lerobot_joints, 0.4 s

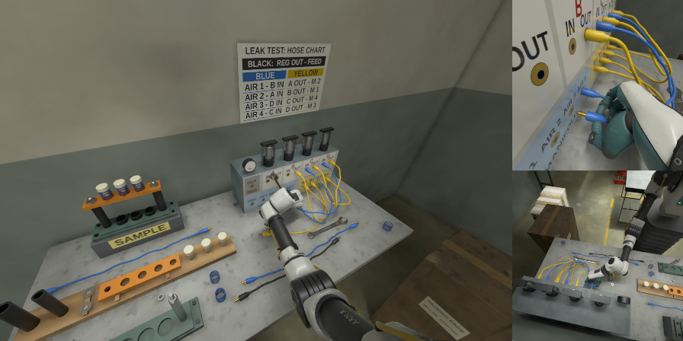R joints 33 10 61 -32 -60 101, 635 -421 880, 54 0 -84, 8 -100 5, 2, tips 17 34 107, 18 58 109, 6 45 62, -10 43 56, -22 41 51. Torso joints 379. Base. Head -22 33. Camera 85 -37 1499, 76 -31 -56, -38 -93 1
{"j1.pos": 32.7, "j2.pos": 9.9, "j3.pos": 60.9, "j4.pos": -31.7, "j5.pos": -60.4, "j6.pos": 101.2, "grip.pos": 2, "thumb_x.pos": 16.7, "thumb_y.pos": 34.0, "thumb_z.pos": 106.8, "index_x.pos": 18.2, "index_y.pos": 57.8, "index_z.pos": 108.9, "middle_x.pos": 6.4, "middle_y.pos": 44.8, "middle_z.pos": 62.4, "ring_x.pos": -10.4, "ring_y.pos": 42.5, "ring_z.pos": 55.9, "little_x.pos": -21.8, "little_y.pos": 41.3, "little_z.pos": 51.0, "t1.pos": 379.0, "forward.pos": 0.0, "left.pos": 0.0, "turn_left.pos": 0.0, "pan.pos": -22.0, "tilt.pos": 33.1}

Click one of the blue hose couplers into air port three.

{"j1.pos": 34.8, "j2.pos": 9.6, "j3.pos": 57.3, "j4.pos": -32.6, "j5.pos": -59.1, "j6.pos": 102.0, "grip.pos": 0, "thumb_x.pos": 20.8, "thumb_y.pos": 59.1, "thumb_z.pos": 88.4, "index_x.pos": 24.6, "index_y.pos": 31.4, "index_z.pos": 88.3, "middle_x.pos": 6.5, "middle_y.pos": 44.8, "middle_z.pos": 62.3, "ring_x.pos": -10.6, "ring_y.pos": 42.7, "ring_z.pos": 55.7, "little_x.pos": -21.0, "little_y.pos": 40.5, "little_z.pos": 51.7, "t1.pos": 379.0, "forward.pos": 0.0, "left.pos": -0.1, "turn_left.pos": 0.0, "pan.pos": -22.1, "tilt.pos": 33.2}
